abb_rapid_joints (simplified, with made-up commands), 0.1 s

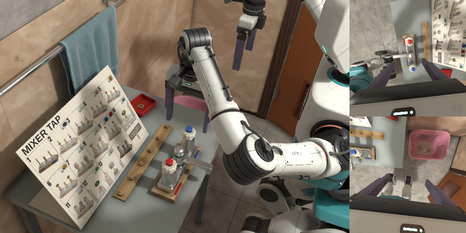R joints 127 25 -91 92 125 -103 71, 389 -86 269, 0 0 -100, 0 -100 0, 128. L joints 130 51 -100 94 116 -109 -42, 426 283 251, 0 0 -100, 100 5 0, 100. Torso joints 198. Camera 167 950 942, 30 -66 -69, -89 -45 4
T_ROB_R: MoveAbsJ [127.5,25.1,-90.6,92.1,125.1,-103.2,71.1], v10, fine, tool0;
T_ROB_R: g_MoveTo 128.0;
T_ROB_L: MoveAbsJ [129.6,50.9,-100.2,93.7,116.5,-108.8,-42.3], v10, fine, tool0;
T_ROB_L: g_MoveTo 100.4;
Set_torso [197.7];

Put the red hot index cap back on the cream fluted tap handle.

Stop;
